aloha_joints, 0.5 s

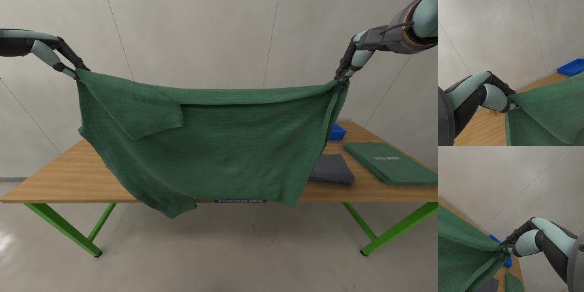R joints 96 80 -37 112 100 -114 94, 513 -275 516, 45 -8 -89, 88 -14 46, 0, tips 11 35 104, 18 42 105, 2 41 104. L joints 74 88 -17 102 118 -84 70, 505 291 516, 31 -46 -83, -94 -2 -33, 0, tips 12 -29 106, 18 -41 105, 4 -39 106. Torso joints 238. Base. Head 0 28. Camera 154 0 580, 81 0 -58, 0 -100 0
[1.294, 1.537, -0.298, 1.773, 2.063, -1.472, 1.223, 0.00, 0.012, -0.029, 0.106, 0.018, -0.041, 0.105, 0.004, -0.039, 0.106, 1.684, 1.400, -0.652, 1.956, 1.751, -1.994, 1.640, 0.00, 0.011, 0.035, 0.104, 0.018, 0.042, 0.105, 0.002, 0.041, 0.104, 0.238, 0.000, 0.000, 0.000, 0.001, 0.488]

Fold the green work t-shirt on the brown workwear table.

[1.332, 1.626, -0.264, 1.813, 2.121, -1.461, 1.237, 0.00, 0.017, -0.063, 0.089, 0.015, -0.020, 0.093, 0.005, -0.028, 0.099, 1.792, 1.460, -0.658, 1.997, 1.828, -2.036, 1.681, 0.00, 0.016, 0.065, 0.088, 0.015, 0.021, 0.094, 0.004, 0.034, 0.100, 0.187, 0.000, 0.000, 0.000, 0.002, 0.488]
